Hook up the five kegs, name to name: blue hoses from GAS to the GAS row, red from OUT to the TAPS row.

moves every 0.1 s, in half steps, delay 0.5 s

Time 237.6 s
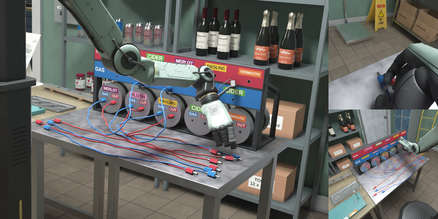C515 R567635633539592508505506400012t522534629i523579631m508553590r487548580e471562612

R492526473504510502500
R495524484
R495516486
R490512477
R488512469
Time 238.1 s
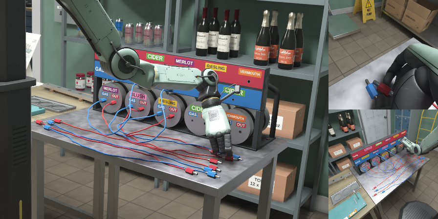C515 R564639623536593509491513401012t522534629i523579631m508553590r487548580e470564607

R489510467
R488510469
R488506471r500502502
R490500477t500498500i499502500
R500480496500500496500t500495500i499505500
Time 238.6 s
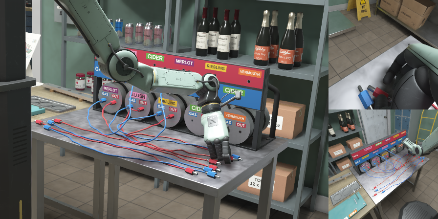C515 R562642618535593508487513402012t522534629i523579631m508553590r487547579e470565604

R510460521498500496500
R522466548494500496500
R529486564492502495500r500499499
R529496563492504495500
R522496550494502496500
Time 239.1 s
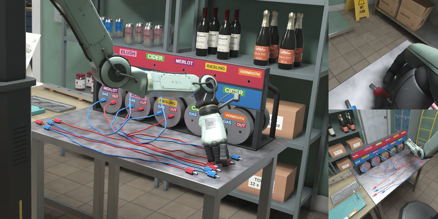C515 R560642611535593508487513402014t522533629i523580631m508553590r487549580e465569600

R512496529496500498500
R503498510
hold
hold
R500500500
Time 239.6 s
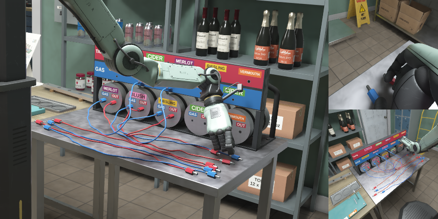C515 R567636624539592502486508401020t522529629i522584631m508553590r487548580e473561609

hold
R500502498500500498500
R505510492498498494500
R509518487499496492500
R507526485498496494500
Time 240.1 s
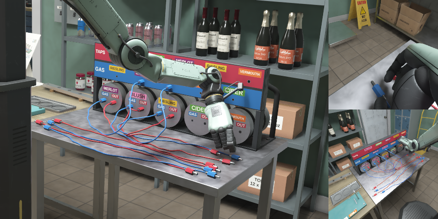C515 R568636627539592501486507401020t522529629i522584631m508553590r487548580e477557613

R505528488498498496500
R502526494
R502520500500500498500
R500510502
hold
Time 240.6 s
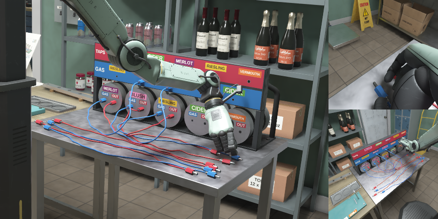C515 R569638625543590501488507401020t522529629i522584631m508553590r487548580e476558612

R500502500
Rt500503500i500497500
Rt501505500i501495500
Ri500495500
Ri501495500
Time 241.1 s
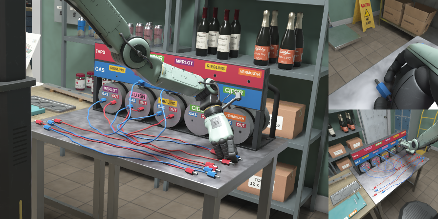C515 R570644624545589501489506401020t522529629i522584631m508553590r487548580e478556613

Ri501495500
Rt500501500i501495500
Rt499503500i500494500
Rt499502499i500494499
Rt500502498i500497498m500500499
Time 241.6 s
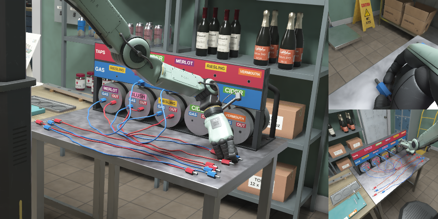C515 R570644624545589501489507401013t523534629i523579631m508553590r487548580e478556613

Rt501506496i501495496m500500496r500500497
Rt502511495i502492495r500500496
Rm500500496
R500496500t501509498i501491497m500500496r500500497
R500488500m500500496r500500497
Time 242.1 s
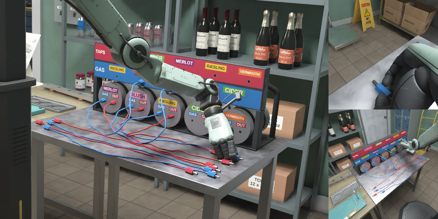C515 R570644624545589501489507401008t522535629i524572631m508553590r487548580e478556613

R500480500t502509497i502490496m500500496r500500497
R500476500t502511496i502489495m500500496r500501497
R500476500m500500496r500501497
R500486500m500500497r500501497
Ri502489494m500501497r500501497
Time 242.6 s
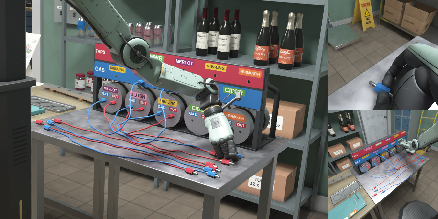C515 R570643624545589501489507401002t522540627i524570630m508553583r487548575e478557613

hold
R500500500t503511496r500501498
R500496500
R500480502500500498500
R498460506
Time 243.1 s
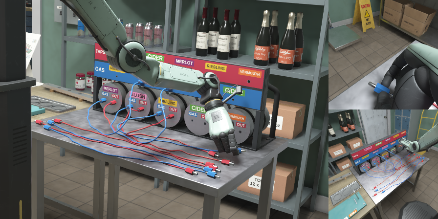C515 R570638624545590501489507401002t521540628i524569631m508553578r487550570e475559611

R493438509500498496500
R489424511500496494500
R475428508498492496500
R463436505498490498500
R454444502498488500500
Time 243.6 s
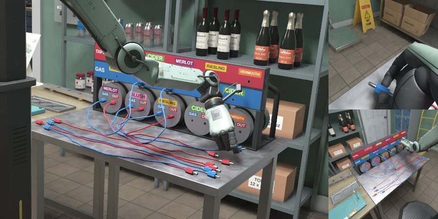C515 R570635624545589501489507401002t521540628i524569631m508554576r487551567e474560611

R442450499498484500500
R432458499498480502500
R424458500498478502500
R416458501496476502500
R409458507496474502500
